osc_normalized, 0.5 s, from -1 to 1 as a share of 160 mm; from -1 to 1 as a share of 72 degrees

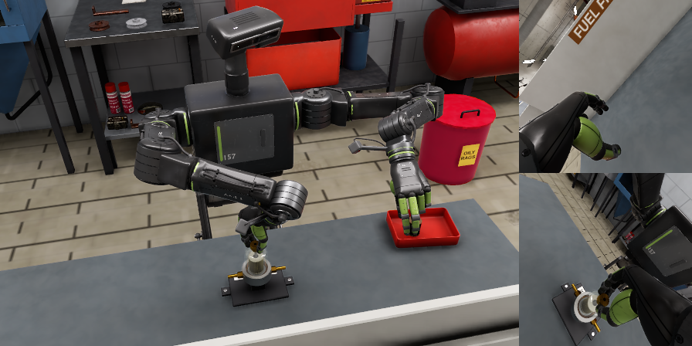R 414 -41 152, 0 0 -100, -91 -42 0, 17, tips 14 29 124, 24 60 125, 7 62 126, -10 40 64, -21 39 57. L 464 308 189, 32 7 -94, -93 23 -30, 68, tips 15 -5 125, 23 -88 126, 6 -89 126, -10 -40 66, -21 -39 60. Base. Camera 1215 -175 967, -79 15 -60, 21 98 -4

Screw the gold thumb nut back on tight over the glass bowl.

[0.003, 0.001, 0.003, 0.000, -0.001, -0.809, 0.97, 0.000, 0.000, 0.000, 0.000, 0.000, 0.000, 0.000, 0.000, 0.000, 0.001, 0.000, -0.029, -0.002, 0.004, -0.019, 0.000, 0.000, 0.000, 0.000, 0.000, 0.000, -0.42, 0.000, 0.000, 0.000, 0.000, 0.000, 0.000, 0.000, 0.000, 0.000, 0.000, 0.000, 0.000, 0.000, 0.000, 0.000, 0.000, 0.000, 0.000]
